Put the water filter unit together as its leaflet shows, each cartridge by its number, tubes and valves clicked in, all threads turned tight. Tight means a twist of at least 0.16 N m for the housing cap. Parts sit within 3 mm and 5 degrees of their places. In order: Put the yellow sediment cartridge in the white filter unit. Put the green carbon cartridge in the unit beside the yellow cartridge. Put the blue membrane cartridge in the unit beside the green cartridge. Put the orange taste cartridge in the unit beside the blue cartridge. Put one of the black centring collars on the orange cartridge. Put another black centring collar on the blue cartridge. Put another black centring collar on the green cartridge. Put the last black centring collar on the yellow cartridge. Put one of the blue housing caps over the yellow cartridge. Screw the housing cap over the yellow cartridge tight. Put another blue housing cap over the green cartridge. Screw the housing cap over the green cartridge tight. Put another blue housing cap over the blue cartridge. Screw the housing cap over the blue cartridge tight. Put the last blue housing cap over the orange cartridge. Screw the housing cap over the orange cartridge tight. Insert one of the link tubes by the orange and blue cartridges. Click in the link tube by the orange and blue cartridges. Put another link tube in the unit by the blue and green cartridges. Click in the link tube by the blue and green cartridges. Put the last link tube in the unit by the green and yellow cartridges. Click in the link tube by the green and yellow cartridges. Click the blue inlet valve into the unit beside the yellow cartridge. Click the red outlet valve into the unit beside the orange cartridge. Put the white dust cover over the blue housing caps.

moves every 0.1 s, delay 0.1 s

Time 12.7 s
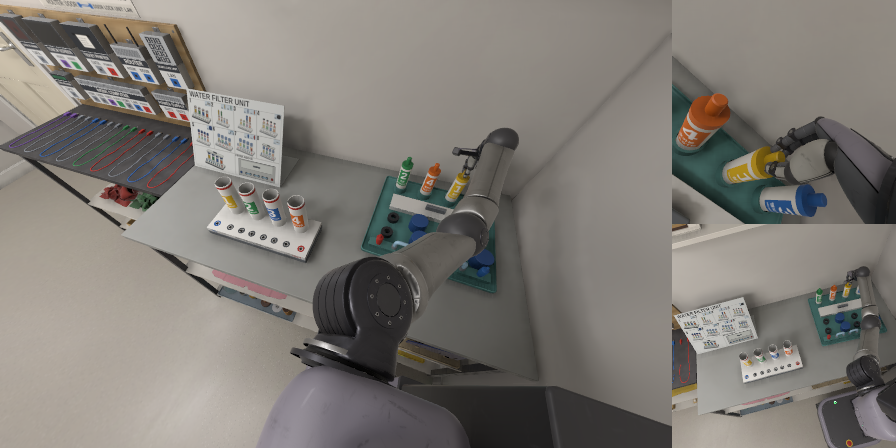C554 R606624396500600500542500591011t513525605i520549606m505548606r492534556e559590311 E429554

Rt501514496i499495498m500498498
Rt501511497i499496499r500500497
Rt501509497m500496498
Ri499495498m500495498r500500498
Ri499494498r500500498
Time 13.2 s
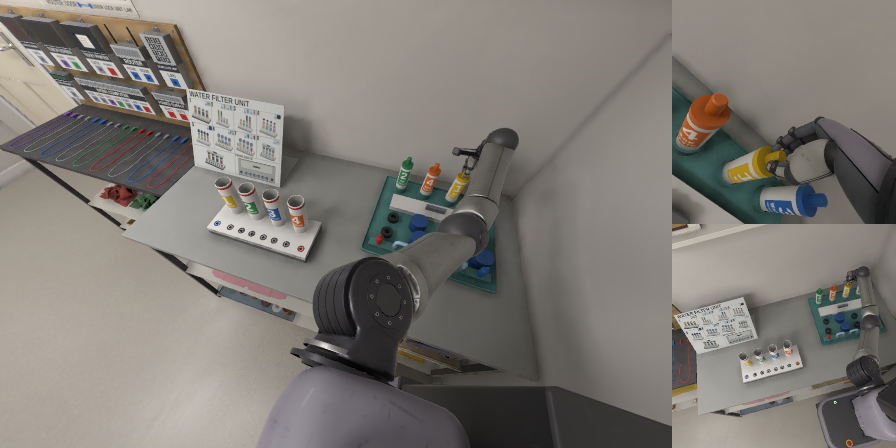C554 R606624396500600500542500591009t513528604i520549606m505550605r492534553e559590311 E429554

Rr500500498
Rt501510497r500500498
Rr500500498
R498493499t502511497r500501498
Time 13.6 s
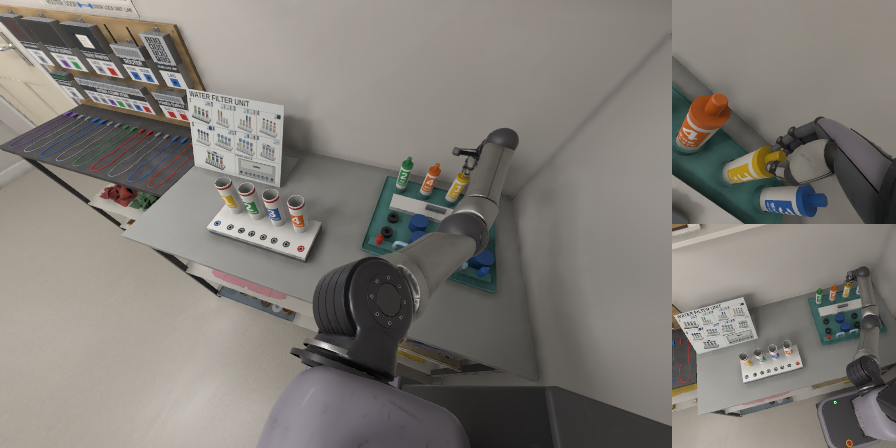C554 R606624396500600500542500591009t513528604i520549605m506550605r492534550e559590311 E429554

R498484499r500501498
R498476499r500501498
R497473499m499495498
R493473496t501512496i498494498r500501499
